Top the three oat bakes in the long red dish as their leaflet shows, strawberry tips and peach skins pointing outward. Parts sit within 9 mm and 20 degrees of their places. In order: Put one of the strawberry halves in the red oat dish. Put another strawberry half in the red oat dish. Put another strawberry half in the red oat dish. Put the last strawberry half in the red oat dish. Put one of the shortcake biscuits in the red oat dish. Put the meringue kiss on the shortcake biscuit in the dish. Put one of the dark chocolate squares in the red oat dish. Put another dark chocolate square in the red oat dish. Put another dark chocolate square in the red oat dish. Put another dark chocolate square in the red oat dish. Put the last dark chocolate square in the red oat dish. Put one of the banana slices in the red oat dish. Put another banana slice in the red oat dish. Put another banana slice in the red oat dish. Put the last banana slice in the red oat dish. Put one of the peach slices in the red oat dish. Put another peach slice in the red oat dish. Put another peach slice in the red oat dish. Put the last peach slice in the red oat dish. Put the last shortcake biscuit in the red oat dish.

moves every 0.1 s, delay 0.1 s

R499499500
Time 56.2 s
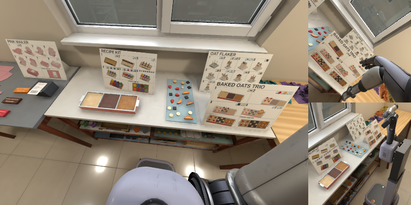C557 R635558284500600500516500599081t513490603i518589604m503590605r489590602e560512262 E508556

Rm500499500
Ri498500500m500484499r500491501
Ri496500500m500463488r500464495
Ri496500500m501452468r502446473
Ri497500500m502463463r502455456
Rm502483472r502479460
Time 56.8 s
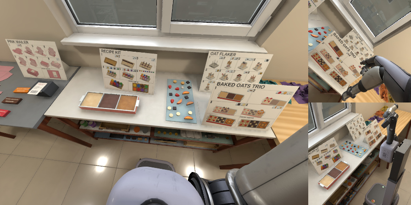C557 R635558284500600500516500599065t513490603i514589604m504546586r490544589e560512262 E508556

Rr501496477
Rm500498494
Rm500500496r500500497
R498500500
R497502501500499501500
